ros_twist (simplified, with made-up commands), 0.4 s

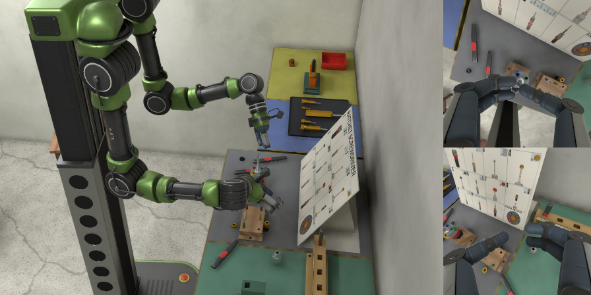R 520 -200 1102, 70 32 -64, 42 -91 0, 23, tips 0 -21 130, 12 20 130, -12 20 130. L 496 106 1065, 16 0 -99, 23 -97 4, 4, tips 0 11 129, 12 -9 130, -12 -10 130. Base. Camera 424 -1361 2223, -4 78 -62, 100 4 -2

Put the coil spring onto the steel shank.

right_twist: {linear: {x: 0.000, y: 0.000, z: 0.000}, angular: {x: 0.00, y: 0.00, z: 0.00}}
right_gripper: {position: 0.023}
right_thumb: {thumb_x: 0.000, thumb_y: 0.000, thumb_z: 0.000}
right_index: {index_x: 0.000, index_y: 0.000, index_z: 0.000}
right_middle: {middle_x: 0.000, middle_y: 0.000, middle_z: 0.000}
left_twist: {linear: {x: -0.031, y: -0.035, z: -0.034}, angular: {x: 0.06, y: 0.21, z: -0.08}}
left_gripper: {position: 0.000}
left_thumb: {thumb_x: 0.000, thumb_y: 0.000, thumb_z: 0.000}
left_index: {index_x: 0.000, index_y: 0.000, index_z: 0.000}
left_middle: {middle_x: 0.000, middle_y: 0.000, middle_z: 0.000}
cmd_vel: {linear: {x: 0.000, y: 0.000}, angular: {z: 0.000}}
